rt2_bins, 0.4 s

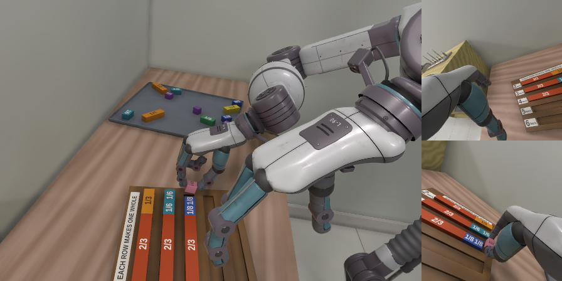R 693 -101 66, 21 -1 -98, 97 -10 21, 10, tips 21 36 154, 23 78 155, 9 54 90. L 650 233 262, 0 0 -100, -98 -18 0, 119, tips 22 14 152, 30 -130 154, 6 -130 154. Base. Camera 799 489 543, -19 -84 -51, -98 15 13

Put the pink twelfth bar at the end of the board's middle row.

0 129 127 117 129 127 128 240 128 128 128 128 128 128 128 128 128 128 128 128 128 128 128 0 128 128 128 128 128 128 128 128 128 128 128 128
